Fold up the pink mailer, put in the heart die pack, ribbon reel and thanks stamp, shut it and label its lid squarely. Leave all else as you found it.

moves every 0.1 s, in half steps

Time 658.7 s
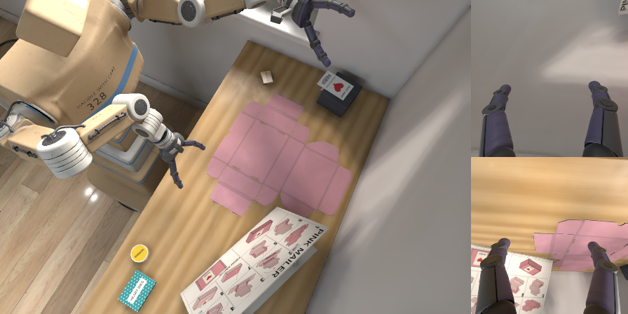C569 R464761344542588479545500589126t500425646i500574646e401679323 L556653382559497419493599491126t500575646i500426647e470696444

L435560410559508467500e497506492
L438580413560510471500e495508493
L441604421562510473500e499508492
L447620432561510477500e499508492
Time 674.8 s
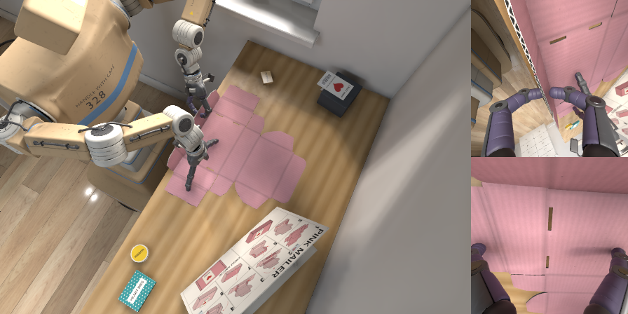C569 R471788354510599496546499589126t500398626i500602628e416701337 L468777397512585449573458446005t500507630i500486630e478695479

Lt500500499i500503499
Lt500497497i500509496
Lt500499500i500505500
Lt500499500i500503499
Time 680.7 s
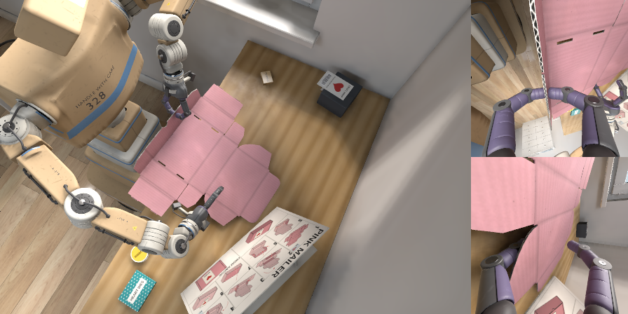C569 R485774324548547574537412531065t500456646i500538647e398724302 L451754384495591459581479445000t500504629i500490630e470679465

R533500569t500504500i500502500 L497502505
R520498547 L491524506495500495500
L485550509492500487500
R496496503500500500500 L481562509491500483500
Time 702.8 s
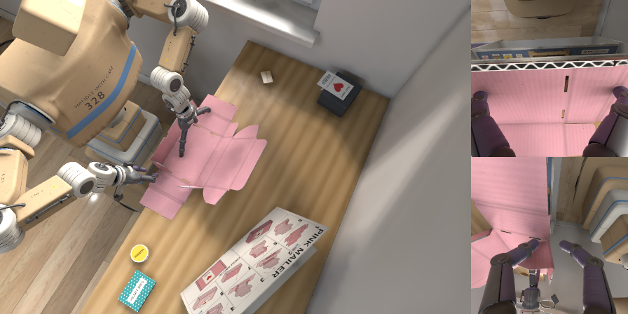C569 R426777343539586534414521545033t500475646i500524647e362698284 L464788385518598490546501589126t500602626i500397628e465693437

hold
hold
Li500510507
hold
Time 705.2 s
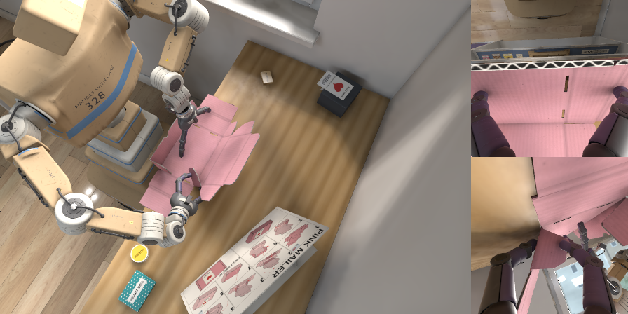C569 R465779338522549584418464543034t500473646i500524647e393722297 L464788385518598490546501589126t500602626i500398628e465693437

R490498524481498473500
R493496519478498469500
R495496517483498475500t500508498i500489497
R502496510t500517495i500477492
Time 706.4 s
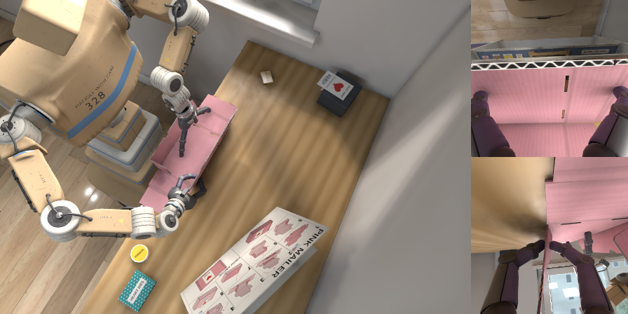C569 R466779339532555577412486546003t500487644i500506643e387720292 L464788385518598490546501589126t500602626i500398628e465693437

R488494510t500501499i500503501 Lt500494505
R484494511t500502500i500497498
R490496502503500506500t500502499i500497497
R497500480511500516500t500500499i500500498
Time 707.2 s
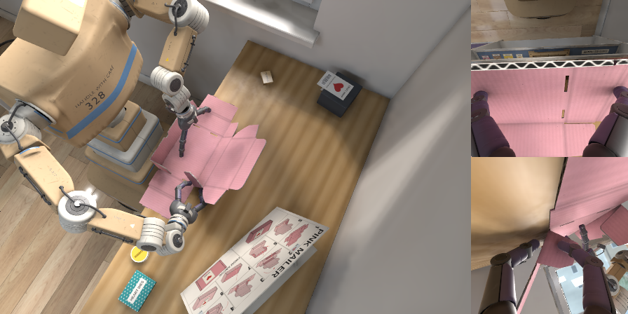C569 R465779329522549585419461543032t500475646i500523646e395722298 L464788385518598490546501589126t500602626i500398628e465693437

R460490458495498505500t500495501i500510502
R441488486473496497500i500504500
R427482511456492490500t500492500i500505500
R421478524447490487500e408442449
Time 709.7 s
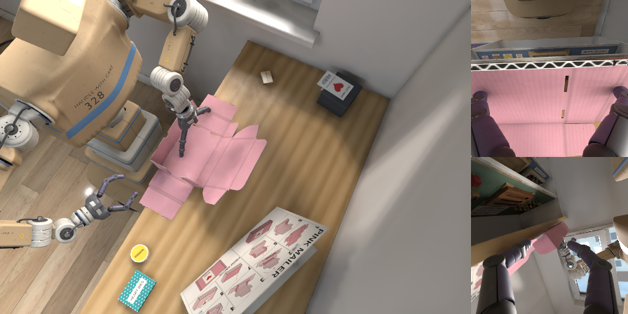C569 R406786333572519567441464573059t500462646i500538646e318723285 L464788385518598490546501589126t500602626i500397628e465693437

R527522491
R536500488e523514494
R538496485i500499500e520516497 Li500510507
R527486489489496494500e506500497
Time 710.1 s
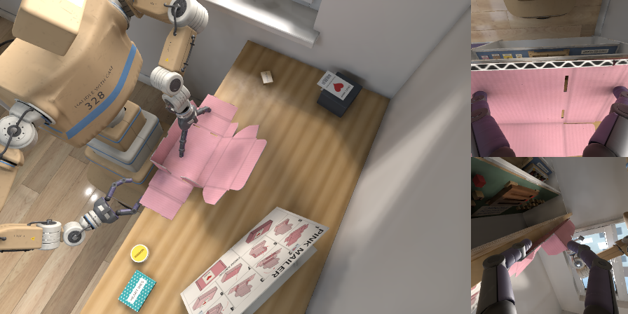C569 R413787330573518566442463573059t500462646i500538647e325727283 L464788385518598490546501589126t500602626i500397628e465693437

R513472496475492486500t500501500
R504464501467490484500t500504499i500495499 Li500509507
R504462501465488484500t500501500i500499500 Li500509507
R513456502469484485500
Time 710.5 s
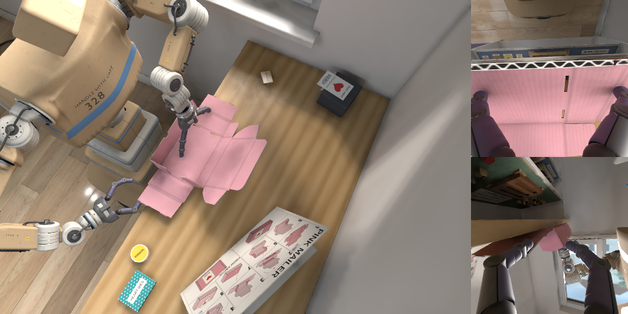C569 R415781329570524567434487574055t500464646i500535646e322724284 L464788385518598490546501589126t500602626i500398628e465693438

R525448502474482490500
R543436503479478498500
R560426506485476505500
R573426513487474508500
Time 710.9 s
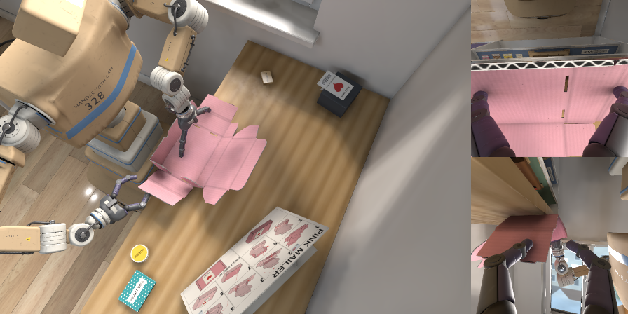C569 R424768330559533574423497563056t500464646i500536646e326721282 L464788385518598490546501589126t500602626i500397628e465694438

R583430524488472510500
R586442538486474511500
R584454552485476509500
R573472568485486507500i500497500e610470503
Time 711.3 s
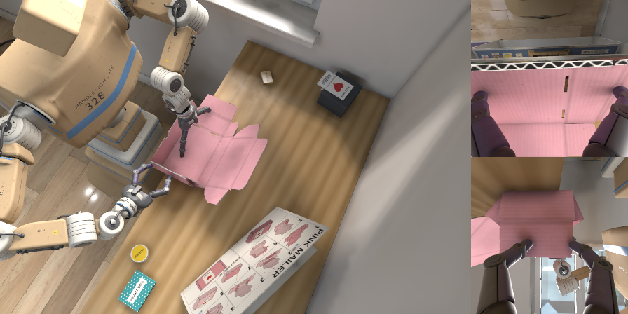C569 R441758339542544579412496548062t500463646i500542647e350717279 L464788385518598490545501589126t500602626i500397628e465693437

R556490577485496507500t500503500
R515496530494502501500t500508499i500486499
R473496460507504495500t500508499i500484498
R438502424509510494500t500506499i500483498
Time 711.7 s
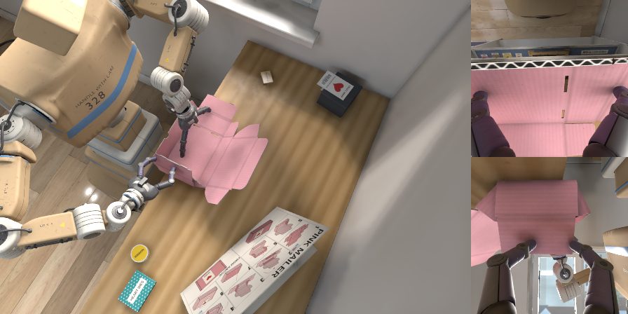C569 R441757340542545579413497549053t500471645i500541647e356715280 L464788385518598490544501590126t500602626i500397628e465693437

R424510426502516500500t500502499i500485498
R435502440491516506500t500493501i500496500
R456484455480512514500t500493501i500500501 L497508507
R493462471467502520500i500503501 L500488514i500510508
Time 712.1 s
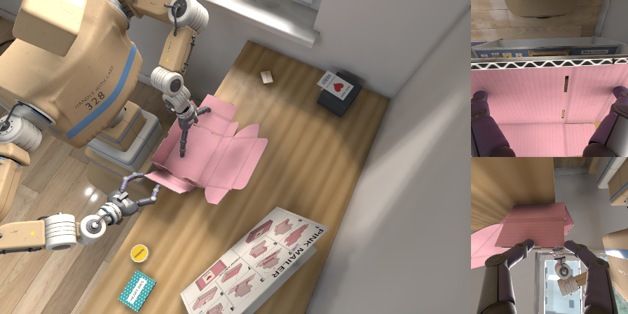C569 R431756328547554570418497557051t500466646i500533647e340714280 L464788385518598491544501590126t500601627i500397628e465693438

R530446487458494526500 L506462523
R553450523456488526500e627410518 L518432531i500508506
R559466559459488523500e636410537 L523412539500504498500t500503497i500498498
R559486583461488521500e637420553 L524410545498510498500t500505496i500493494
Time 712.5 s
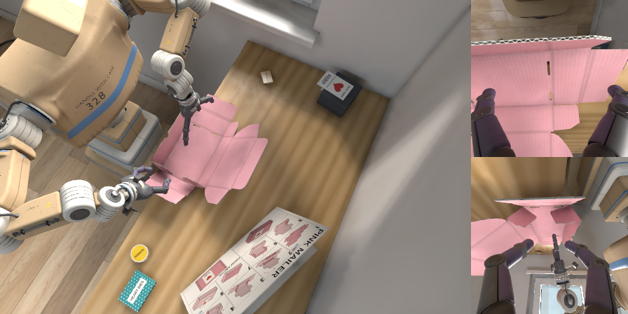C569 R441749334531579554414499551052t500465646i500533647e361698283 L468774392518598490547501588126t500598629i500404634e466685445

R557500592465490518500e636434571 L522424545494520501500t500505496i500492494
R555514594466492516500 L524448545490534502500
R553528594470496513500t500499500i500502500 L524470545484550503500
R545544585474498513500 L524486545480560503500
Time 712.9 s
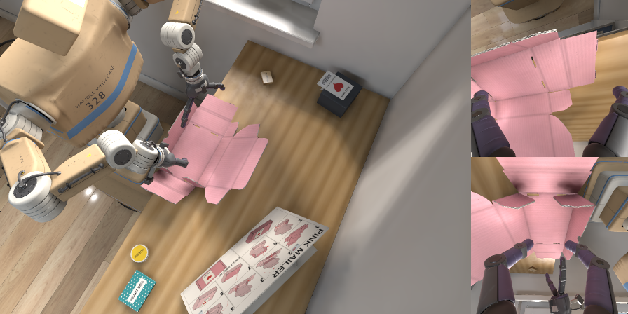C569 R452753352518592535412500547053t500465646i500534647e387687300 L473765400512596477569509571126t500601626i500398629e470680465

R538558577479500510500t500497500i500504500 L524494543479566506500e529530617
R527574558485500507500t500494500i500506500 L521500539478566504500e518534604
R517588540490500504500t500497500i500503500 L518504533480564501500
R508594521t500491500i500509500 L513510526481556497500
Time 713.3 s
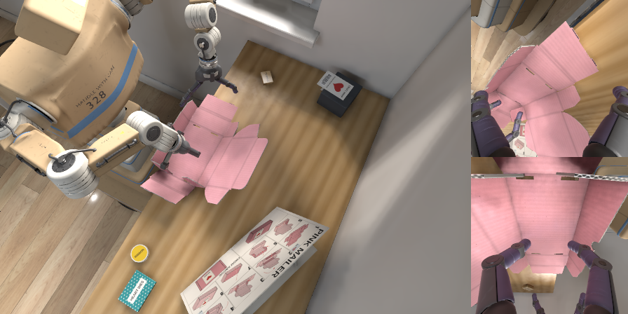C569 R458770363513596526411500547062t500460646i500539647e402691314 L477765408496592461593518532126t500601626i500398629e474686487

R504594511t500493500 L510514521483552495500
R499578504 L502520514486548492500
R498554500 L500526510488542492500
R496528499 L497528505490538490500
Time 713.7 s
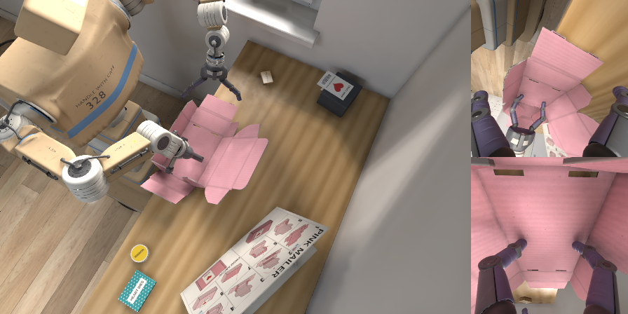C569 R459782364514595526412500547075t500454646i500546645e406700314 L478770410486588455599515499126t500601626i500398629e475693495

L496532503490536488500
L496532501490534488500t500499501i500501501
L496532501490534488500
Ri500500502 L496532501490534488500i500501500
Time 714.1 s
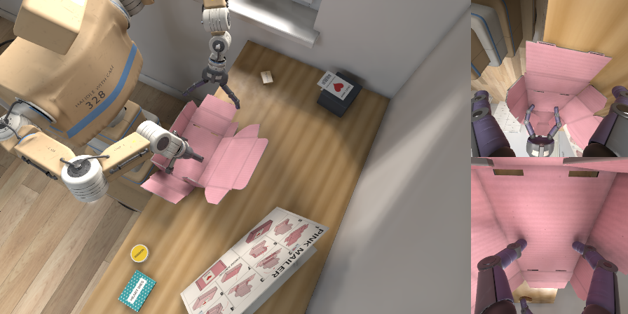C569 R459782364514595526412500547076t500454645i500546645e406701314 L477777411482586452596505473126t500600627i500398630e477698496

Rt500499501 L496530501490534488500e504512499
Ri500500503 L496520503494522491500e502504498
L496504501497510496500e501504496
hold
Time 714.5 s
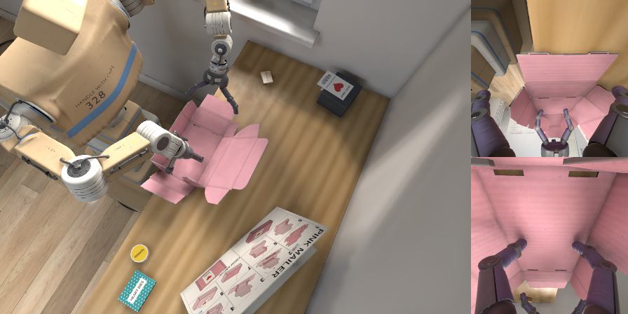C569 R459782364514595527412500547075t500454646i500546646e406701314 L477781411480585451592499460126t500600627i500400630e477700496

hold
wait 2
Rt500498501i500500503 L498498498
L497496496
hold
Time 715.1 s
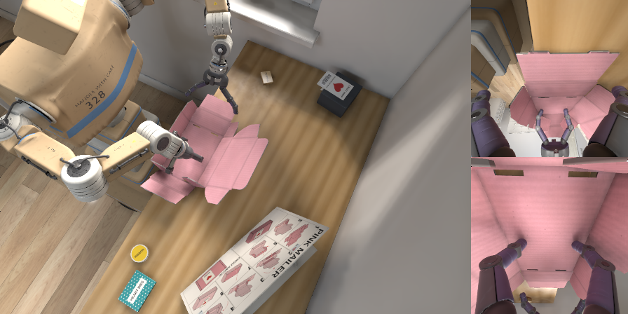C569 R458782364513595527411499546075t500454646i500546647e406701314 L476781411480585451592499460126t500600627i500400630e477700495

Ri500501502
Rt500498500
hold
L493502495500498500500
L481514483502492502500
L477520474503486504500
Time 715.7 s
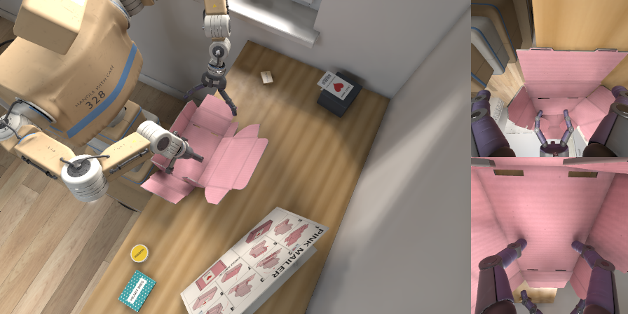C569 R458782364513595527411499546075t500454646i500546647e406701314 L475782409480585451593500462126t500600627i500400630e478700494

L494512467503482504500
Ri500502501 L518500466503482504500
Rt500498500 L543494466503490504500
L557490464501496506500
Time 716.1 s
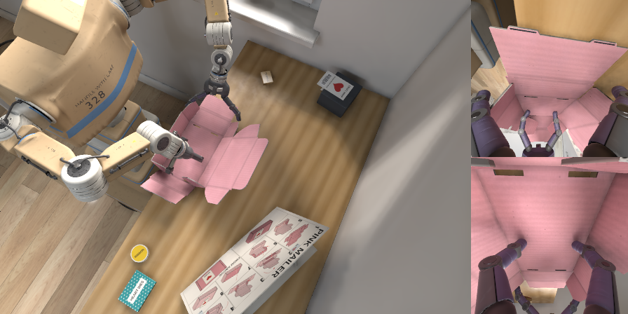C569 R458782364513595527411499546075t500454646i500546646e406701314 L480783402482586451596504472126t500600627i500400630e479702488

L559488457504492510500i500498499
L550488459504488510500
Ri500502502 L526490475503492506500i500498499
Rt500497500
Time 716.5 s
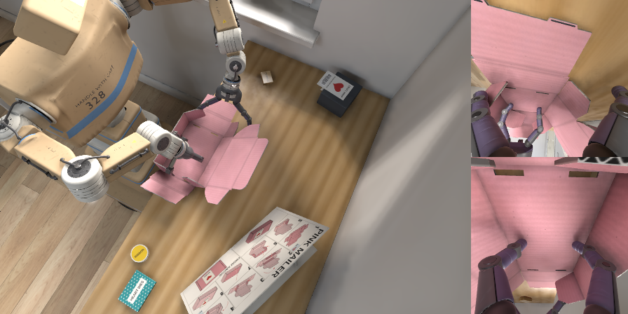C569 R459782364513595527411499547075t500454646i500546646e406701314 L488782396480586452597510477126t500600627i500397628e480702478

hold
Li500501501
L500498500i500502501
L502502502497504496500
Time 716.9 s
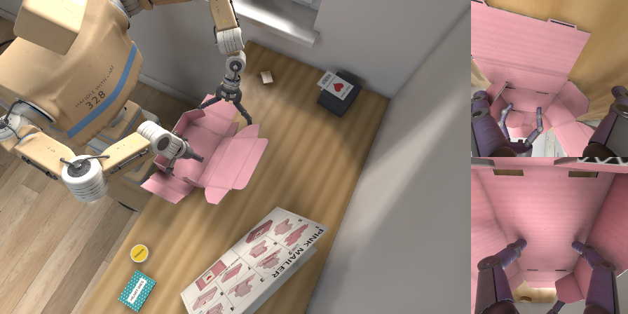C569 R458782364513595527411499546076t500454646i500546646e406701314 L489782396480586452597510477126t500600627i500398629e480702478

Ri500503502 L500504498495510495500i500502501
Rt500497501 L491502485489522498500
L485498474486528502500t500499501i500502501
L484496478487522504500t500495504i500507506
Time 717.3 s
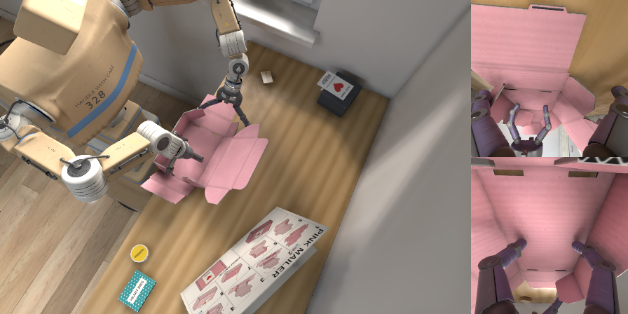C569 R458782364513595527411499547075t500454646i500546646e406701314 L487782393473582449592507462126t500600628i500401631e480704477

L484494491490512504500t500490507i500514510
L486494502t500484510i500525514e499496504
L485492507498502500500t500487507i500523511
Ri500503502 L487492506498502502500t500490505i500520508
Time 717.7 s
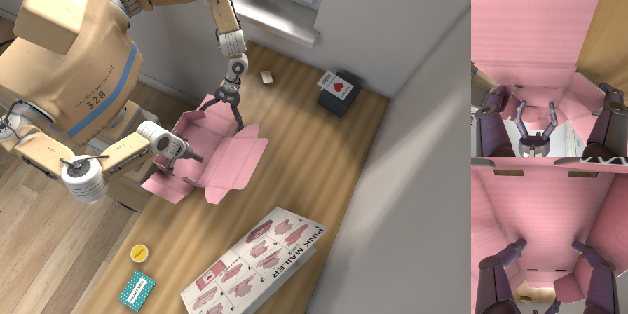C569 R458782364513595527411499547075t500454646i500546646e406701314 L484781393470580448591507458126t500584638i500422643e480704478

L487492506t500498501i500506502
L487492506t500487508i500511504
L485492509498500502500t500492507i500504502
L483494509i500502501
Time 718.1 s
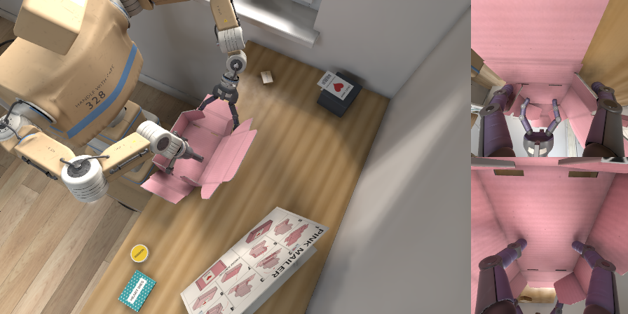C569 R458782364513595527411499547075t500454646i500546647e406701314 L482780395469579447590507458126t500577643i500430647e480703481

L483494507498500500500t500493504i500504502
Rt500496500i500504502 L483490505495502497500t500491504i500506503
L482488503491504494500t500492503i500507503
L486486498488502492500t500493502i500509502
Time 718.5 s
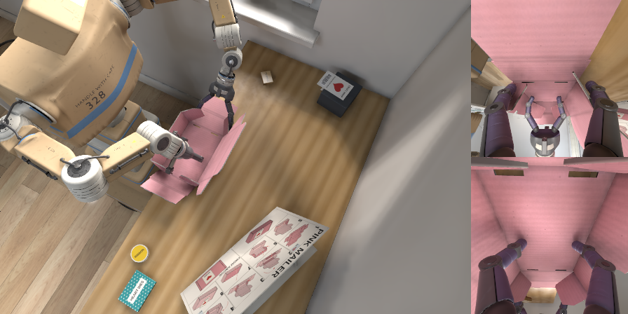C569 R458782364513595527411499546075t500454646i500546647e406701314 L479778396470577444590502456117t500569647i500436649e480703485

L489488494489502494500t500495501i500509502
Rt500496500 L490488490489502494500t500495501i500508501
L492490487489502496500t500493501i500508501
L491492485487500496500t500492501i500509501
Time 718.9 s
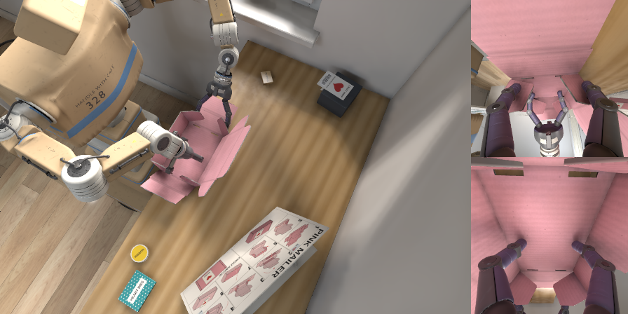C569 R458782364513595527411499546075t500454646i500546647e406701314 L478776394472574438589496455102t500562649i500443650e480704488

L491492483486500498500t500491500i500511500
L488492478484502499500t500491500i500512500
L485494470484502499500t500491500i500512499
L476496457484502501500t500489499i500513498
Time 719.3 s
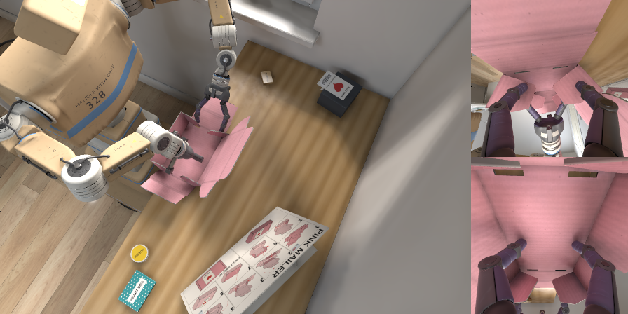C569 R458782364513595527411499546075t500453646i500546647e406701314 L476775389473567431589490455079t500551649i500456650e480707489

Ri500505501 L480496467494500501500t500488498i500514497
L501496508514500502500t500485497i500516496
L520496545529498501500t500490498i500510497
L525496552531498501500t500502500i500496500
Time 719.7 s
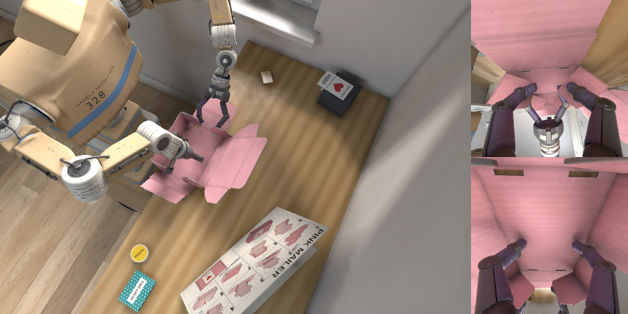C569 R459782364513595527411499547076t500454646i500546646e406701314 L477775392472573438589496455048t500536646i500472646e480705487

Ri500505502 L521502537525498502500t500506500i500488501
L513508514516500501500t500519500i500473501
L505514495t500504500i500490500
L502516487t500511500i500485499
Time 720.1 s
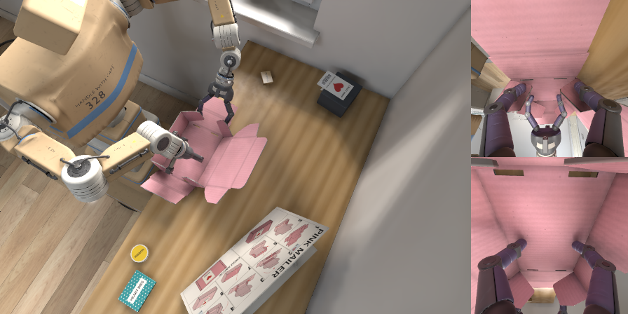C569 R459782364513595527411499546076t500454646i500546646e406701314 L479777394472578445589501455080t500549646i500452647e480703484

L502514486502500500500t500507500
L502514486t500519500i500479500
L502514486502498500500t500506500i500493500
Rt500495500 L502514486t500512500i500485499
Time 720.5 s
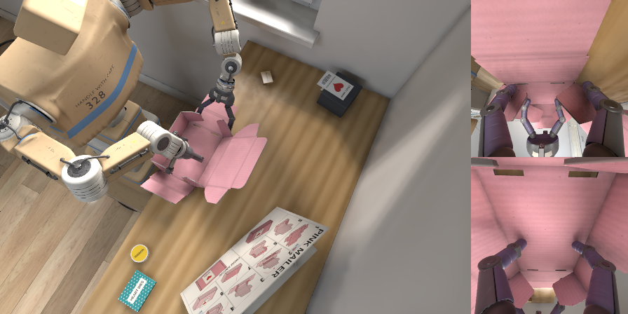C569 R458782364513595527411499546076t500454646i500546646e406701314 L480781391472579445589501455110t500563647i500436647e481704480

L502512487502500498500t500517496i500477493
Ri500506502 Lt500528486i500462480
Lt500526484i500466477
Li500485489
